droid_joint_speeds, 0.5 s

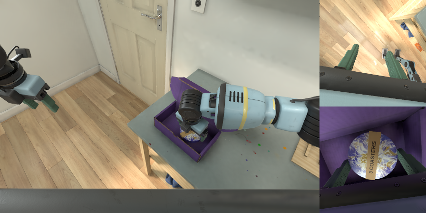R joints 83 26 -96 96 59 -85 120, 464 -132 56, 16 -18 -97, -71 -71 1, 101. L joints 85 68 -66 115 82 -94 35, 432 358 246, 13 0 -99, -16 -99 -2, 60. Torso joints 496. Base. Head 0 50. Camera 120 0 616, 64 0 -76, 0 -100 0

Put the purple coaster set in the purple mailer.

[-0.09, -0.04, -0.02, -0.11, -0.07, 0.07, -0.03, 0.00, 0.00, 0.00, 0.00, 0.00, 0.00, 0.00, 0.00, 0.46, 0.000, 0.000, 0.000, 0.000, 0.00, 0.00]
